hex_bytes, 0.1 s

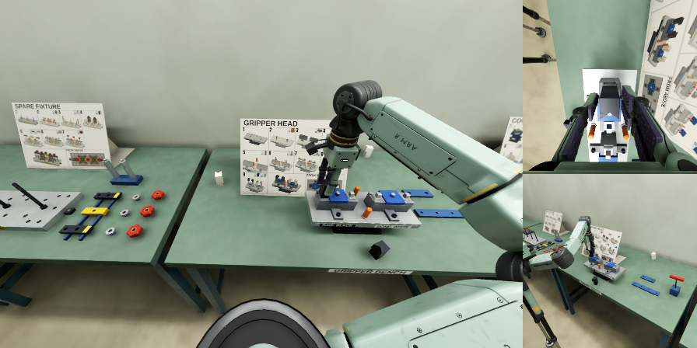R 197 366 375, 0 100 0, 2 0 100, 39. Base. Head 1 41. Camera 537, 0 65 76, 100 0 0

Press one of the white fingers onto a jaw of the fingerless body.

800800800800800800ADA800800800800800
